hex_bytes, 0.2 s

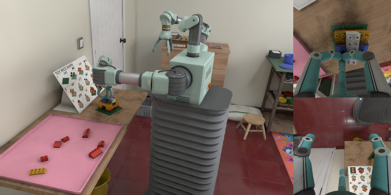R 143 446 1750, 0 100 0, -70 0 -71, 142, tips 0 -82 147, 71 41 147, -71 41 147. L -241 683 1432, 0 100 0, 8 0 100, 3, tips 0 8 132, 7 -5 133, -11 -6 133. Base. Camera 777, 1 42 91, 100 -3 0

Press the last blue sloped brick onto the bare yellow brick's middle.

8008008008008008000008008008008008008008008008008457E581A800800800FF68007E37E87DD81D7DE8428277CB800800800
